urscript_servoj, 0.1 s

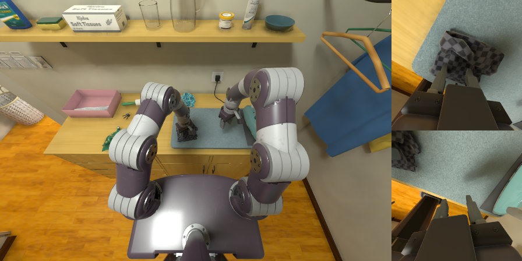R joints -3 21 24 96 -1 39 -32, 452 -172 1061, 0 -1 -100, 58 -82 1, 44. L joints -17 39 28 86 0 27 45, 457 68 939, 0 0 -100, 47 -88 0, 44. Torso joints 814. Base. Head 0 57. Camera 13 0 1676, 54 0 -84, 0 -100 0
servoj([-0.0496, 0.3633, 0.4156, 1.6821, -0.0148, 0.6780, -0.5538]) # right
rq_move(134) # right
servoj([-0.2966, 0.6791, 0.4973, 1.4959, -0.0013, 0.4679, 0.7920]) # left
rq_move(135) # left
set_torso([0.814])
set_base([0.000, 0.000, 0.0000])
set_head([0.0014, 1.0000])

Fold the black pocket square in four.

servoj([-0.3034, 0.6932, 0.5054, 1.4914, -0.0013, 0.4501, 0.7978]) # left
